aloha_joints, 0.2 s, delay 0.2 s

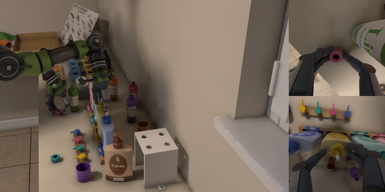R joints -24 27 67 -39 -101 -82, 593 -64 160, 0 2 -100, -19 98 2, 52, tips 0 -35 145, 12 33 146, -12 34 147. L joints 1 -12 91 28 -49 132, 424 188 18, -2 1 -100, 82 -57 -2, 26, tips 0 22 145, 12 -20 147, -12 -22 146. Torso joints 837. Base. Camera 431 -1274 812, 24 86 -45, 96 -27 0
[0.015, -0.212, 1.595, 0.495, -0.864, 2.299, 0.21, 0.000, 0.022, 0.145, 0.012, -0.020, 0.147, -0.012, -0.022, 0.146, -0.419, 0.463, 1.175, -0.673, -1.764, -1.431, 0.41, 0.000, -0.035, 0.145, 0.012, 0.033, 0.146, -0.012, 0.034, 0.147, 0.837, 0.000, 0.000, 0.000]

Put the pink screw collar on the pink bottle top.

[0.015, -0.212, 1.595, 0.495, -0.864, 2.299, 0.09, 0.000, 0.012, 0.142, 0.012, -0.011, 0.145, -0.012, -0.015, 0.144, -0.420, 0.463, 1.215, -0.679, -1.795, -1.455, 0.41, 0.000, -0.035, 0.145, 0.012, 0.034, 0.146, -0.012, 0.034, 0.147, 0.837, 0.000, 0.000, 0.000]
